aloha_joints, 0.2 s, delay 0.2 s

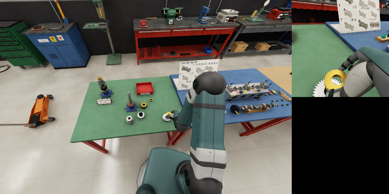R joints -12 46 142 -56 47, 466 123 64, 22 50 -84, 92 -40 0, 31, tips 16 15 124, 15 78 126, 6 45 63. Torso joints 696. Base. Camera 12 196 841, 59 19 -79, 30 -95 0
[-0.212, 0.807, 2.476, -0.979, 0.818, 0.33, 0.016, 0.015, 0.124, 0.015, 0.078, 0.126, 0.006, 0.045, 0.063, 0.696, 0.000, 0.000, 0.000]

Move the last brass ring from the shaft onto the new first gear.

[-0.250, 0.910, 2.431, -1.036, 0.821, 0.17, 0.016, 0.025, 0.123, 0.015, 0.067, 0.124, 0.006, 0.045, 0.063, 0.697, 0.000, 0.000, 0.000]
